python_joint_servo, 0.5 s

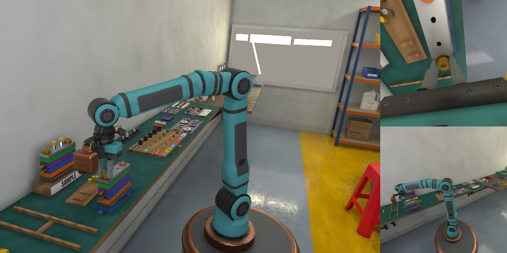R joints -27 3 99 0 78 -41, 615 282 937, 0 0 -100, -93 37 0, 25. Base. Camera 435 1218 1442, -11 -94 -32, -99 9 6
arm.servo_j([-0.471, 0.047, 1.731, -0.004, 1.363, -0.722])
arm.gripper.move(0.025)
base.move(0.000, 0.000, 0.000)

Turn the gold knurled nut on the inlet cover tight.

arm.servo_j([-0.471, 0.047, 1.732, -0.003, 1.364, -0.339])
arm.gripper.move(0.000)
